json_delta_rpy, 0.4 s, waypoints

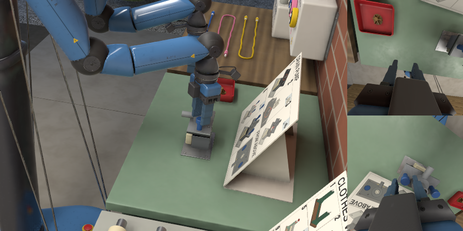R 499 41 975, 0 -1 -100, -68 73 -1, 40. L 407 306 997, 0 -1 -100, 8 -100 1, 40. Base. Camera 684 -1128 1717, -19 82 -53, 96 27 8

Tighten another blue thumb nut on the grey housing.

{"right": {"position": {"x": -3.2, "y": -8.9, "z": 33.5}, "rotation": {"roll": 0.0, "pitch": -0.1, "yaw": 6.7}}, "left": {"position": {"x": -0.2, "y": 0.0, "z": 0.0}}, "base": {"forward": 0.0, "left": 0.1, "turn_left": 0.0}}
